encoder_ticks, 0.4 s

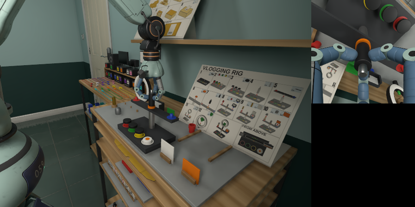R joints -9 21 104 -1 47 -103, 462 79 981, 1 1 -100, -38 93 1, 19, tips 0 -18 132, 15 9 132, -15 9 132. Torso joints 279. Base. Camera 281 -512 1195, 30 89 -35, 95 -32 1
1943,2281,3233,2040,2585,881,19,0,-18,132,15,9,132,-15,9,132,279,0,0,2048

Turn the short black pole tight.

1943,2281,3233,2038,2587,1460,5,0,-9,127,2,1,123,-3,2,124,279,0,0,2048
